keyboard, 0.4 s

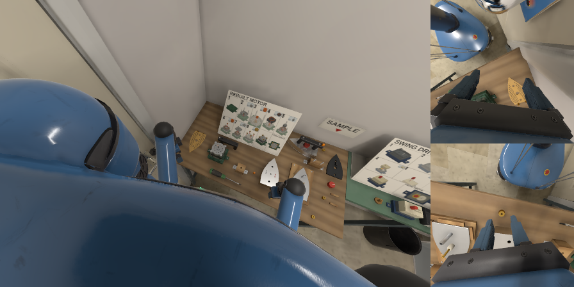R 312 833 118, 0 100 1, -100 0 3, 37. L -208 746 327, 0 100 0, -47 0 88, 94. Base. Camera 903, 0 89 46, 100 0 0

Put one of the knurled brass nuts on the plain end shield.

R> d1 f36 s1
